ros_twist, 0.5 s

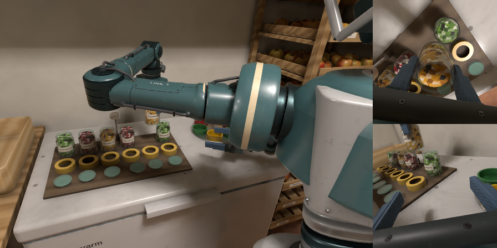R 335 332 76, 7 99 -10, 100 -8 0, 110. L 300 568 168, 1 1 -100, -27 -96 -1, 56. Base. Camera -413 219 506, 85 25 -45, 31 -95 5

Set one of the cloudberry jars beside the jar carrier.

right_twist: {linear: {x: 0.011, y: 0.065, z: -0.032}, angular: {x: 0.00, y: 0.00, z: 0.00}}
right_gripper: {position: 0.110}
left_twist: {linear: {x: 0.033, y: -0.212, z: -0.007}, angular: {x: 0.01, y: 0.01, z: -0.65}}
left_gripper: {position: 0.046}
cmd_vel: {linear: {x: 0.000, y: 0.000}, angular: {z: 0.000}}
